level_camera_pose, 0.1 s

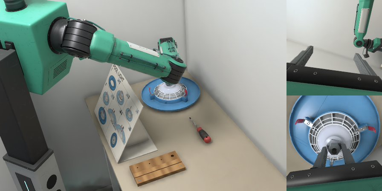R 22 1106 1680, 0 100 -1, 47 0 88, 39. L -298 796 1609, 95 -27 14, 27 96 2, 110. Base. Camera 1202, -6 58 81, 99 10 0
R506776670500600499547500588039 L426699652595473514527596502110 B500500500

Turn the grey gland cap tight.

R506776670500600500502500600039
